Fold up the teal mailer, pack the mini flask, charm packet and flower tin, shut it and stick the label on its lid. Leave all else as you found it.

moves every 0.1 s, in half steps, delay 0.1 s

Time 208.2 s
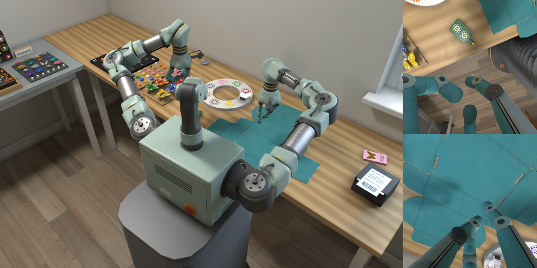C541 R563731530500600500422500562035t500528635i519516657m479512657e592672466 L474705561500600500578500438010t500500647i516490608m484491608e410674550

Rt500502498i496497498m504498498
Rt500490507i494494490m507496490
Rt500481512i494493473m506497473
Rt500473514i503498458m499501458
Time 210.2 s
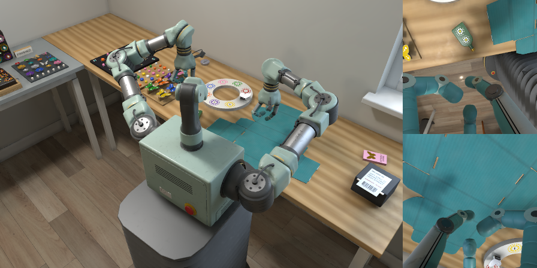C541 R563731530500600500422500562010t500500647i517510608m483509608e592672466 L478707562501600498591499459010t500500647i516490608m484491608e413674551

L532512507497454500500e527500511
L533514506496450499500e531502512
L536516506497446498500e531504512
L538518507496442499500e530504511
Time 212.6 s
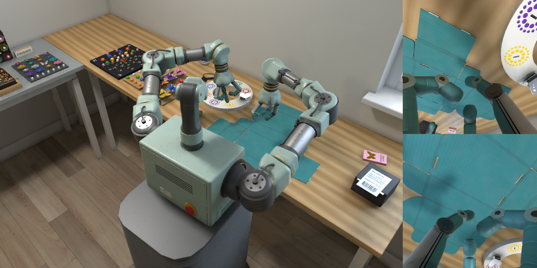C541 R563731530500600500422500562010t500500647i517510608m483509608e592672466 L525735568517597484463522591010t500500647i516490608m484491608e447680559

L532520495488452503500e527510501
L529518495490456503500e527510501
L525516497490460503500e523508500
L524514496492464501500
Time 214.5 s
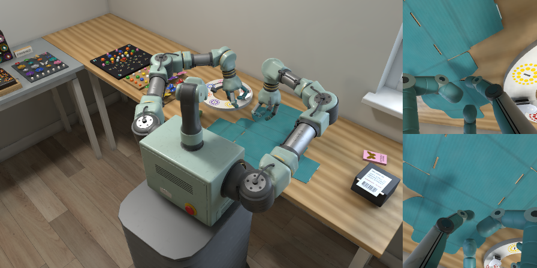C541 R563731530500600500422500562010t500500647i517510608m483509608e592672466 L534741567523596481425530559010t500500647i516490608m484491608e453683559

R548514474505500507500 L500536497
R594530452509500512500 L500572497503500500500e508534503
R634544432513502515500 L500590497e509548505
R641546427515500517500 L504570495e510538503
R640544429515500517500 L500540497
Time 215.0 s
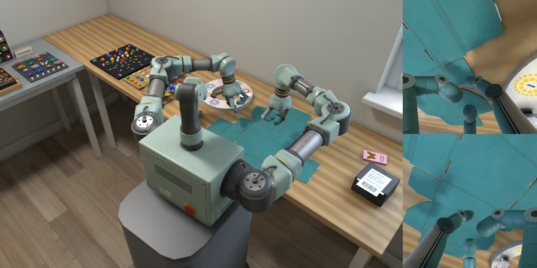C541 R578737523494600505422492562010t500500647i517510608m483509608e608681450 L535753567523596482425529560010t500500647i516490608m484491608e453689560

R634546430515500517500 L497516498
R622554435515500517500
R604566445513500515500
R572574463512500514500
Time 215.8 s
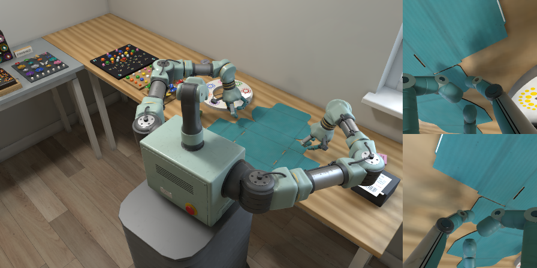C541 R608756508477596518425471560010t500500647i517510608m483509608e620701427 L535756567523596482425529560010t500500647i516490608m484491608e453691560

hold
hold
hold
R498496499 L500498500
hold
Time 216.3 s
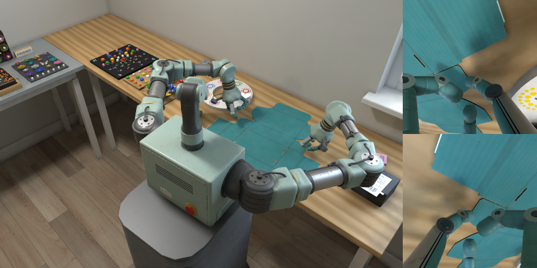C541 R608757508477596518425471560010t500500647i517510608m483509608e620702427 L535756567523596482425529560010t500500647i516490608m484491608e453691560

R497494498 L498498499
hold
hold
hold
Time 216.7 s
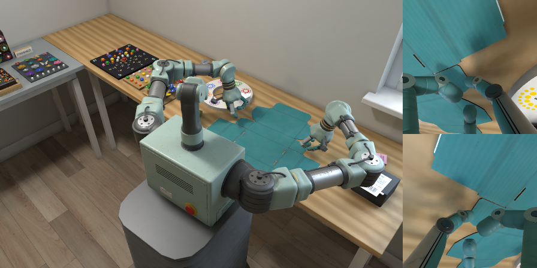C541 R608756508477596518425471560010t500500647i517510608m483509608e620701427 L535756567523596482425529560010t500500647i516490608m484491608e453691560

R497514498 L500514497
R497528498 L499526494
R495528496 L499528494
hold
hold
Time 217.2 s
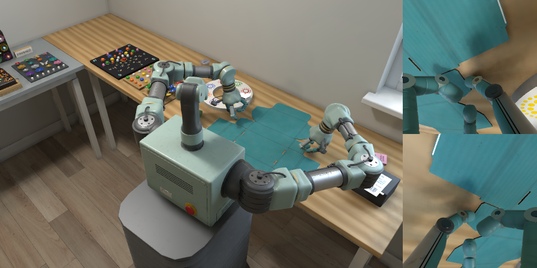C541 R607760508477596518425471560011t500502645i517510608m483509608e619704426 L535760567523596482425529560011t500498646i516490608m484491608e453693560

R498502499t500497502 Lt500503501
L500502497t500504502
R497502500t500496502
R492500504t500495503 L506500492t500505502
R485498509 L511498489t500505503
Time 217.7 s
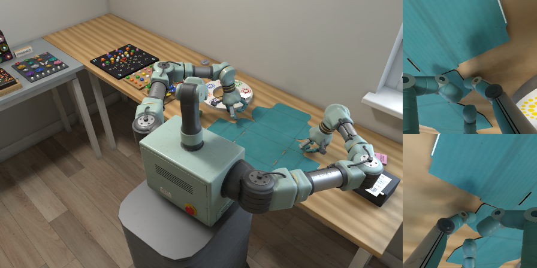C541 R607760508477596518425470560011t500502645i517510608m483509608e619704426 L535760567523596482425529560011t500498645i516490608m484491608e453693560

R485500509t500495503 L513498487t500505503
R491500505 Lt500505503
R493496502t500497502 L503494492
R493488502 L502488494t500502501
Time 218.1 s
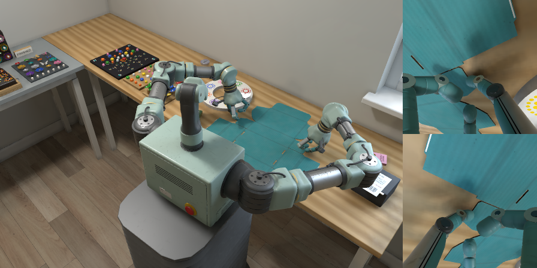C541 R606759509477596518425471560011t500498647i517510608m483509608e619703428 L536759565523596483425529560011t500502648i516490608m484491608e454693560

R492478504t500499501 L503476492
R490468503 L506466492t500499500
R488458506t500502499 L507458491t500498499
R484454508 L511456486t500496498
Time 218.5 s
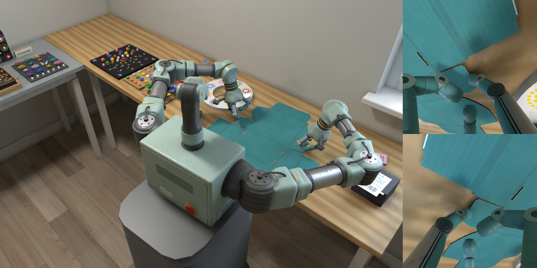C541 R605755510477596518425471560013t500495649i517510608m483509608e619701428 L537755565523596482425529560013t500505649i516490608m484491608e455690560

R478456516t500504498 L518456481t500494497
R472458519t500506497 L526458477
R465462526t500507496 L532464472t500492496
R459470529502500501500 L539470467t500491495
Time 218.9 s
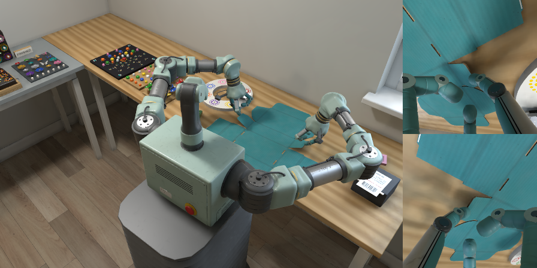C541 R602748512478596518425471560015t500492650i517510608m483509608e619697430 L539748563523596483425528560014t500506650i516490608m484491608e456687559

R453480534t500510495 L542482462t500490495
R450492537t500509496 L545492462t500492496
R452502536t500504499 L541500464
R454506533500500503500t500499501 L540504465498502499500t500501501
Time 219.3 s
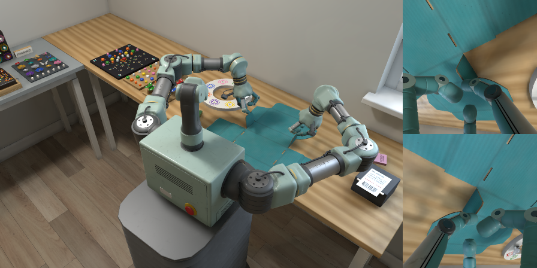C541 R595744518477596519425471560014t500507642i517510608m483509608e617694436 L547744557523596482425529560015t500492642i516490608m484491608e462684558

R461516528507500511500t500498502 L536514467491500488500
R465526526517500521500t500497502 L533526470483500479500t500503502
R468534521522500527500t500496503 L529534472478498473500t500504503
R471540521523500529500 L527540475478500473500t500506505
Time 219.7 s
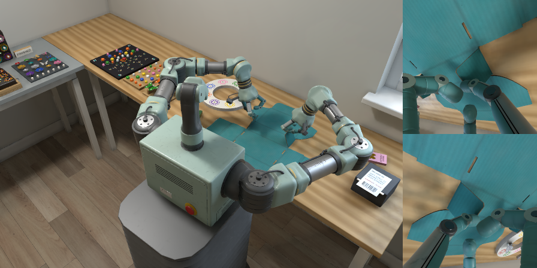C541 R588747524468591525429459557016t500510641i517510608m483509608e615700439 L554747551532592475429540557016t500491641i516490608m484491608e465691558

R478544516520500523500t500493505 L520544480481500475500t500508505
R482544514517502521500t500493504 L515544484483500479500t500507504
R485538509512502514500t500493504 L511538489488500486500t500506503
R488530506508500509500t500493503 L507530491493500489500t500506503
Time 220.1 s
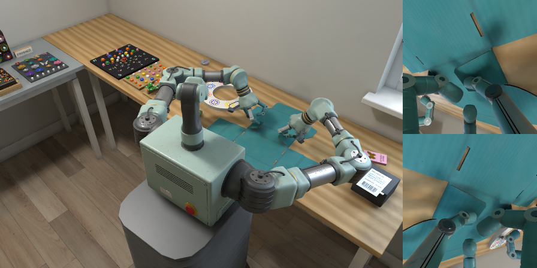C541 R584754526458584534435446553011t500502646i517510608m483509608e615708437 L558754548542584467434554553010t500499646i516490608m484491608e463699559

R493518502505500504500t500494503 L505518494
R496504499 L501504496
R501476496500500497500t500497501 L494476501500500503500
R507450491495500493500 L488450506505500507500
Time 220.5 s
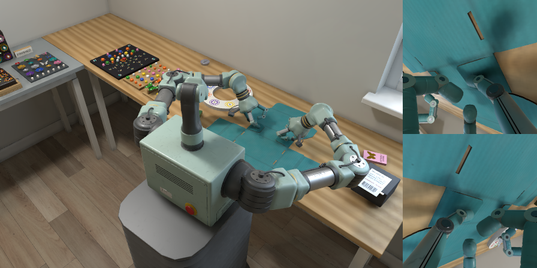C541 R583757527455582536436443551011t500498648i517510608m483509608e615713436 L559757547545582465436557552011t500502648i516490608m484491608e462704558

R523416477493500489500t500499500 L472418516507500511500t500501500
R536402460490500487500t500501499 L453402524511500511500t500499500
R550414433490500487500t500503499 L426414533510500513500t500497499
R558444410489500489500t500503499 L402442538510500513500
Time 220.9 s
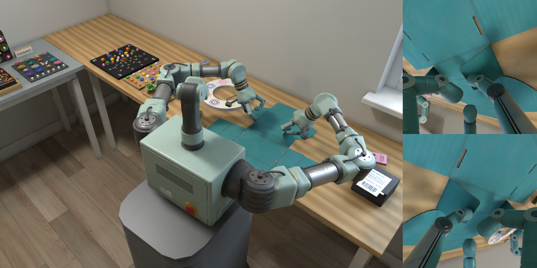C541 R588744523461586533433449554012t500497648i517510608m483509608e617704434 L553744551540586469433551554011t500503648i516490608m484491608e460695559

R560484392489500489500 L382484537510500513500t500498499
R557514382489500489500 L373514530510500513500t500499499
R551538377488500486500t500501499 L367538520512500514500
R543552374488500486500 L368550513512500514500
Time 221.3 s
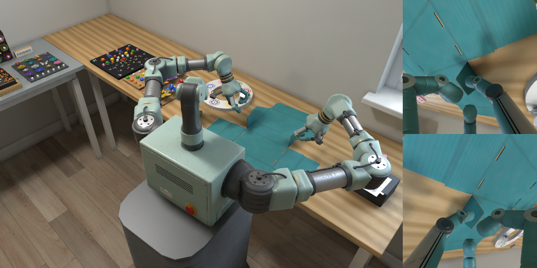C541 R598741505467590527430457557010t500499647i517510608m483509608e621698421 L533741557534591474429542557010t500500647i516490608m484491608e446689560

R537558374488500486500 L369558509512500514500
R533558376489498489500 L373560507509500515500e413512485
R529550395490498490500 L392552505509500512500e428510484
R522538420493500492500 L418538504505500509500e447506486
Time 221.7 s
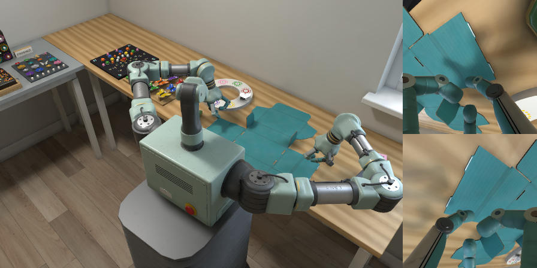C541 R606753481475595520426468559010t500500646i517510608m483509608e623701398 L508753559525595481426532559010t500500647i516490608m484491608e424691557

R513524454497500495500 L452522500e469502491
R504510478497500498500 Le490502497
L493500499
hold
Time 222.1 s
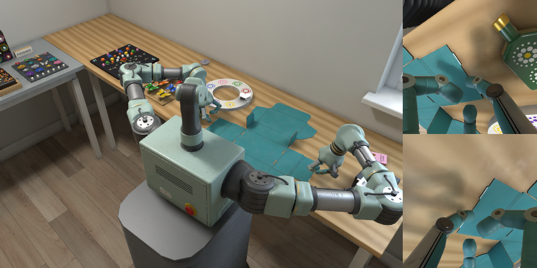C541 R608756475477596519426471560010t500500646i517510608m483509608e623702393 L502756560523596482425529560010t500500647i516490608m484491608e420691556

hold
R497514500 L500514497
R496528502 L500528497
R496528502 L500528497
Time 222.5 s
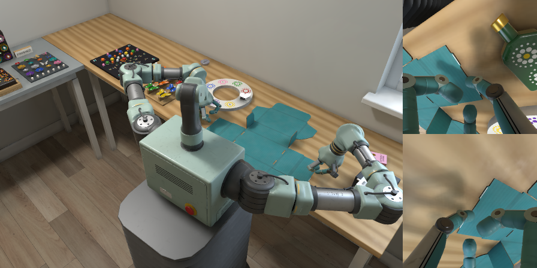C541 R607758475477596518425471560010t500500646i517510608m483509608e623703394 L502758560523596482425529560010t500500647i516490608m484491608e420693556

R496514502 L501514498
R492502504t500499501 L506500492
R487500507 L511500489
R487500507t500498502 L511500489t500502501
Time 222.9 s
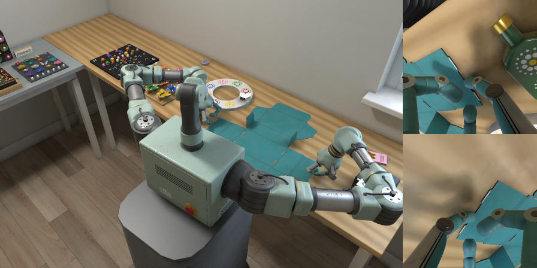C541 R607760476477596518425471560011t500502645i517510608m483509608e623704394 L502760559523596482425529560011t500498646i516490608m484491608e420693556

R491498505t500497502 L508498493t500503502
R492494504 L505492494
R492486504 L504486495
R492476504 L505476494
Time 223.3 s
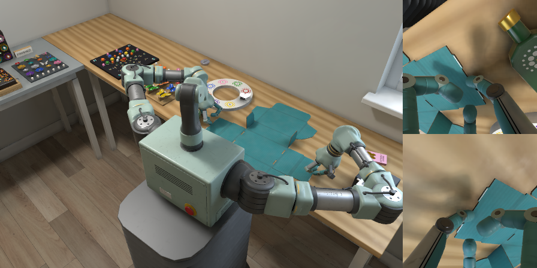C541 R606759476478596518426471560010t500499647i517510608m483509608e623704395 L503759558523596482425529560011t500502648i516490608m484491608e421693556

R492466504 L505466494t500499499
R488458506 L509456489t500498499
R483452509t500503498 L513452487t500496498
R479454514t500505498 L519452482t500495498
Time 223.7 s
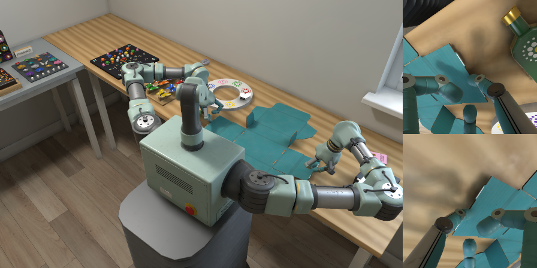C541 R605754477478596518425471560013t500495649i517510608m483509608e623701396 L505754558523596482425529560013t500505649i516490608m484491608e421691556

R475456519t500507497 L524458479t500493496
R469462524t500508496 L528462474500502500500t500491496
R466468524t500509495 L531468473t500490495
R471480521t500510495 L526480477
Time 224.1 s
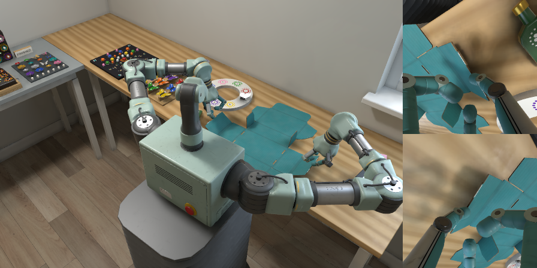C541 R602746480478596518425472560015t500492651i517510608m483509608e624698399 L508746555522596483425528560014t500507650i516490608m484491608e424688557

R481496511t500511494 L513496487t500488494
R502514494t500510495 L492514504t500492495
R520526480t500507497 L474526517t500496498
R535532469t500503499 L462532529t500499500
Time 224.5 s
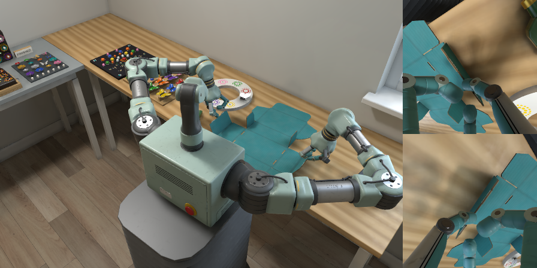C541 R601746481478596518425471560014t500506643i517510608m483509608e624697400 L509746554523596482426529560014t500493642i516490608m484491608e425687557

R534528463 L456528527
R510498452t500499501 L452498500t500501501
R476468440t500495503 L444468464t500505503
R433468427t500494503 L445468418t500506503e440488479
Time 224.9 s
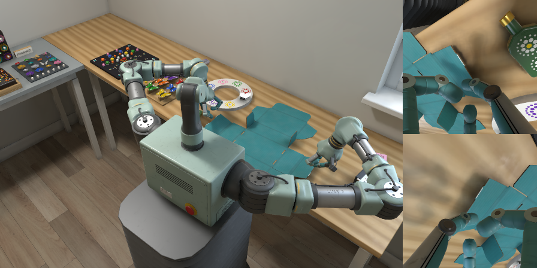C541 R605748475477596518425471560014t500506643i517510608m483509608e623699395 L502748557523596482426529560013t500494644i516490608m484491608e420689556

R403494426t500495503 L448494388e449498481
R385530453 L479530377
R382550489 L514550381
R397554518 L541554405
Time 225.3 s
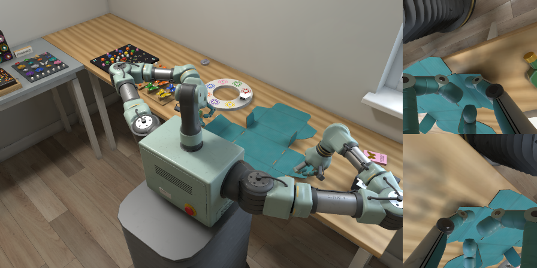C541 R588748464478596519425471560010t500500647i517510608m483509608e622697386 L495748539523596483425528560010t500500646i516490608m484491608e411688552

R422546528e506524563 L546546429
R454528520e503514545 L531526458
R477510507e502502520
hold
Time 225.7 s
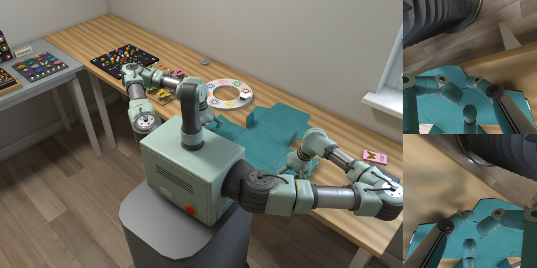C541 R576756468477596518425471560010t500500647i517510608m483509608e623701396 L502756527522596482425528560010t500500646i516490608m484491608e421692556

hold
hold
hold
hold
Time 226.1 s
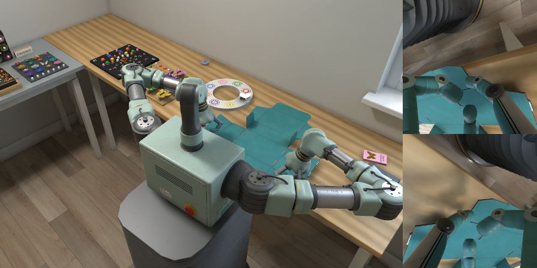C541 R575756468477596518425471560010t500500647i517510608m483509608e623701396 L502756527523596482425529560010t500500646i516490608m484491608e421693556

R500500500 L500500500
hold
hold
hold
R497514500 L500514500
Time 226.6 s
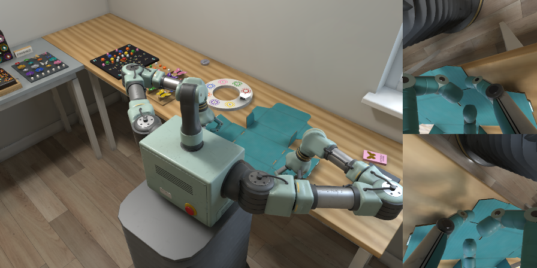C541 R575756468477596518425471560010t500500647i517510608m483509608e623701396 L502756527523596482426529560010t500500646i516490608m484491608e421693556

R494528501 L500528500
R494528501 L500528500
L501514498
R492502504 L506502492
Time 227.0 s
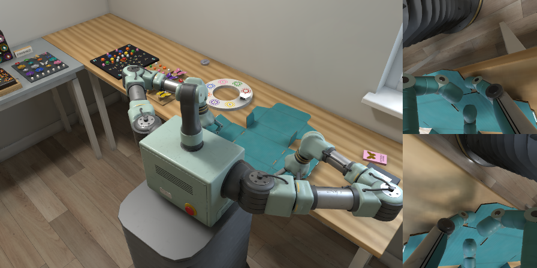C541 R575760469477596518425471560011t500502646i517510608m483509608e623703397 L502760527523596482426529560011t500498645i516490608m484491608e422695556

R487502507t500497501 L511500489t500502502
R485500509 L511500489t500503502
Rt500496502 L506498492
R492494504 L505494494t500502501
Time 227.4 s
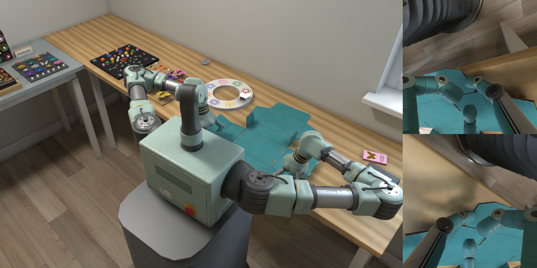C541 R574759469478596518425471560010t500500646i517510608m483509608e623703398 L504759526523596482425529560010t500500647i516490608m484491608e423695557

R495488503 L504486495
R492476504 L505476494
R491468505t500501500 L506466492t500499500
R487458507t500502499 L509460489t500498499e516472502
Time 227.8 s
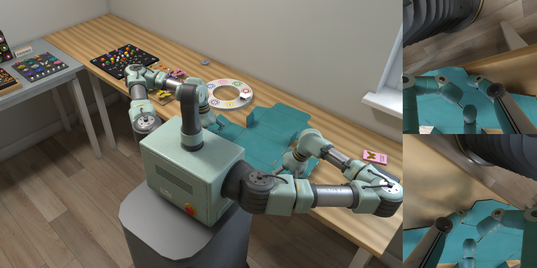C541 R573757470477596518425471560012t500496649i517510608m483509608e623701400 L505756526522596482425529560012t500504649i516490608m484491608e425693557

R484456510t500504498 L514456485t500496498e519474505
R478456516t500506497 L519456482t500494497e529474505
R472458519 L524458479
R466464524 L531464473t500491496
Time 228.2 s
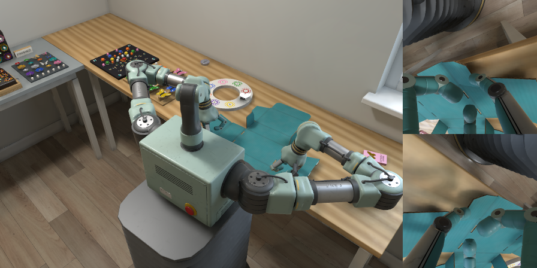C541 R571749472478596518425472560015t500491651i517510608m483509608e623696404 L507749524522596483425528560015t500508650i516490608m484491608e428689558

R459468529 L537470468
R454478533t500514493 L544480463t500489495
R450490537t500516493 L546492460t500488494
R450506537t500511495 L545504462t500493496
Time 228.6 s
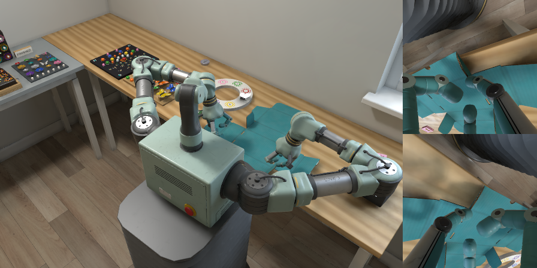C541 R566744476479596518425472560011t500502645i517510608m483509608e623692410 L512744519522596483425528560012t500496644i516490608m484491608e434686559

R453508534502500504500t500502499 L540508465497500498500t500499500
R459514529509500512500t500498502 L536514467491500488500t500500501
R463522524517500521500t500496503 L533522470483500479500
R467532523522502527500t500494504 L529532472478500473500t500503502
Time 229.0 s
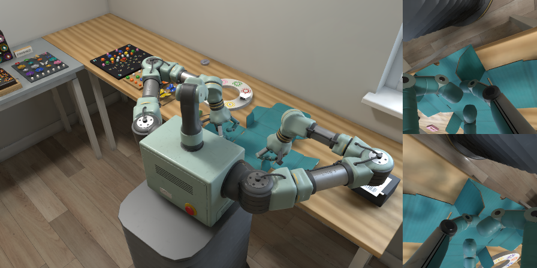C541 R557746483473594522427465559017t500511640i517510608m483509608e622696420 L520746513527594478427535559017t500489640i516490608m484491608e443689560

R470538519523500529500t500492505 L527538475477500471500t500505504
R475542516521500524500t500491506 L522542479480500474500t500507505e470562497
R483542512520500520500t500494504 L515544484483498479500t500508505e474556495
R488538509513500515500t500494503 L511538489490498484500t500507504
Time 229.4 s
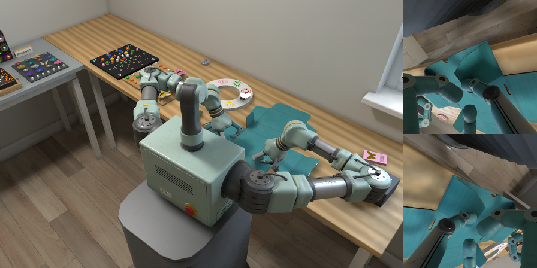C541 R552753487459585533434447553011t500503646i517510608m483509608e621710414 L525753509541585467434552554013t500495644i516490608m484491608e438700559

R488532506508500509500 L507532491493500489500t500507503
R492518504t500496502 L505518494497500495500t500507503
R496502502 L501504496t500506502
R502476497497500498500 L496476502503500502500
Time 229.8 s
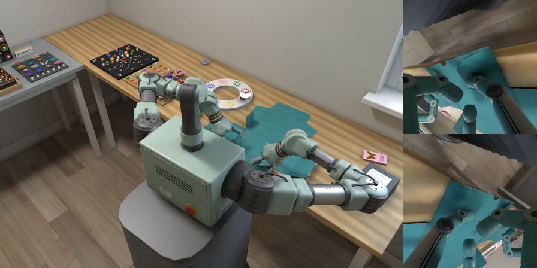C541 R551757488456582536436443551010t500499647i517510608m483509608e621715412 L526757508545582465436557552010t500501647i516490608m484491608e437705559

R509450492 L491450505503500505500
R514422485502500501500t500499500 L483420512498500499500
R522406479510500510500 L475406516491500488500
R531402471516500518500t500501499 L465402526485500480500t500498499
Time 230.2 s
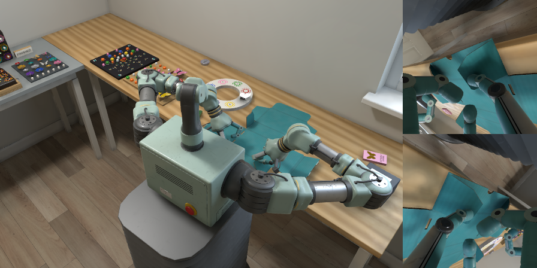C541 R553749487456582536436443552011t500498648i517510608m483509608e622710412 L525748510544583465436556552012t500504648i516490608m484491608e436701559

R540406465517500521500t500502499 L458408531483500479500t500496499
R540424465515500520500 L460424532485500480500t500496499
R535444472512500514500 L465444526488500486500
R521468483 L478468516
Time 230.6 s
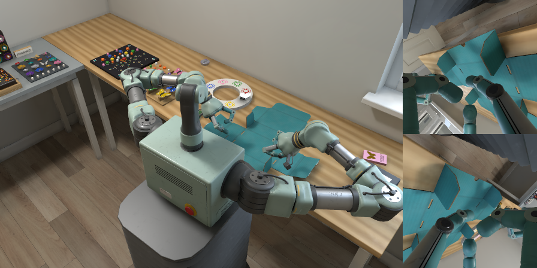C541 R559733481447573543443432546010t500499647i517510608m483509608e623704397 L518733514553573458443568546010t500501647i516490608m484491608e421698556

R509484492502500504500
hold
hold
hold
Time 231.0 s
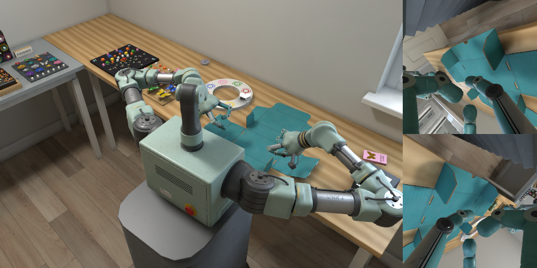C541 R561730480445571544445429545010t500500647i517510608m483509608e623703392 L516730516555571456444570545010t500500647i516490608m484491608e415697554

hold
hold
hold
R497500498 L498498496
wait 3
Li500500501m500500501
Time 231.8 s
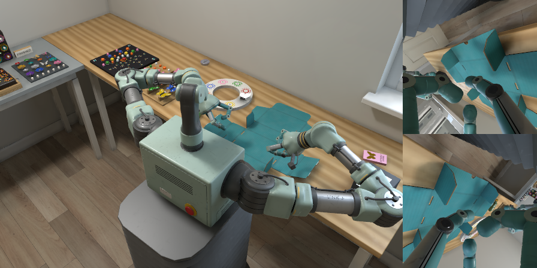C541 R561731480445571544445429545010t500500647i517510608m483509608e623703392 L516730516555571456444570545010t500500647i516490608m484491608e415697554

Lt500512504i503498511m497498511
Lt500533508i517490531m483490531
Lt500562504i540477537m460477537
Lt500565496i548473524m452472524
Li533481508m467481508
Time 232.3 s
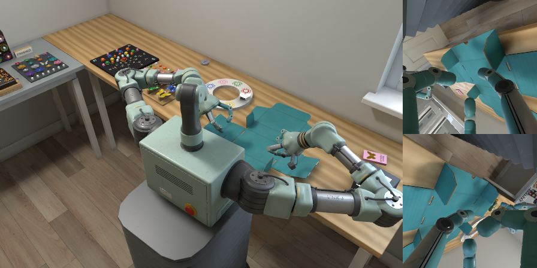C541 R561731480445571544445429545010t500500647i517510608m483509608e623703392 L516731516555571456444570545060t500535655i534480640m466480640e415697554

Lt500522493i518490499m483490499
Li507496498m493496498
Lm496498499
Rm500500501
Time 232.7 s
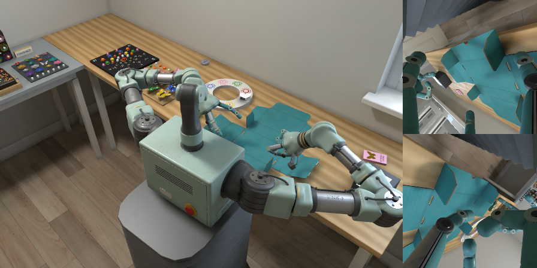C541 R561731480445571544445429545010t500500647i517510608m483509608e623703392 L516731516555571456444570545142t500581647i570460647m431460647e415697554

Rt500488504i503502511m497502511
Rt500468508i517510531m483510531
Rt500439504i540523537m460523536
Rt500435496i548527524m453528524
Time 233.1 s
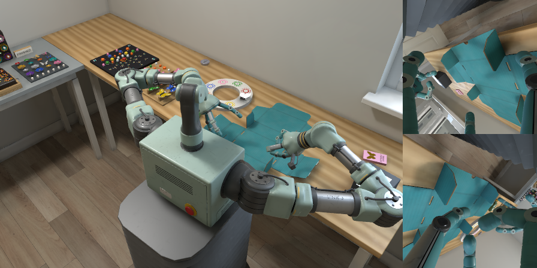C541 R561731480445571544445429545026t500486652i521512623m479512623e623703392 L516731516555571456444570545142t500582646i571459646m429459647e415697554

Ri533519508m467519508
Rt500477493i518510499m483510499
Rt500492497m493504499
Ri503502499
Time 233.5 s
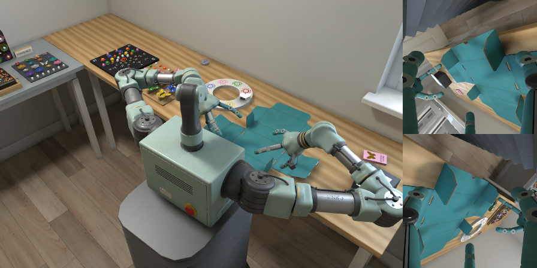C541 R561731480445571544445429545140t500421648i568539648m433539647e623703392 L516731516555571456444570545142t500582646i571459646m429459647e415697554

R497496500501498498500t500505500i497498500m503498500 L500498497501502496500t500495500i496502500m504502500
R495498513504486485500t500506500i496498500m504498500 L499496492507514488500t500487500i489506500m511506500
R489498530508472471500t500505500i496498500 L498496483514528478500t500488500i489506500e501502498
R487500543511462460500t500501500i498499500m501499500 L499494476519538472500t500491500i490506500m509505500
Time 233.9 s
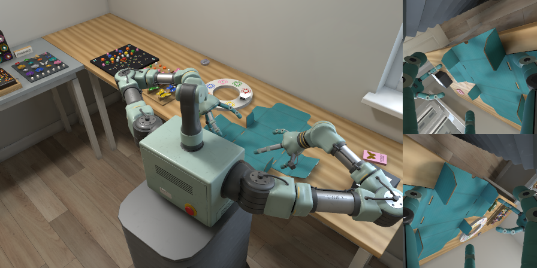C541 R561731480445571544443430543139t500423647i567539647m433539647e623703393 L516730515556570456447571546136t500576647i566462647m434462647e415698554

R486500547511458457500t500509502i487493503m513492503 L499496476520540468500t500494500i490506500m510505500
R487500546509456456500t500501501i496498501m504498501 L500494474522540466500t500495500i490506500m510506500
R485500545508456458500t500510502i486492503m514492503 L500494474523540464500t500495500i490506500m509506500
R485500545506454459500t500496498i506503498m495503498 L500494474523538464500t500494500i490506500m510506500
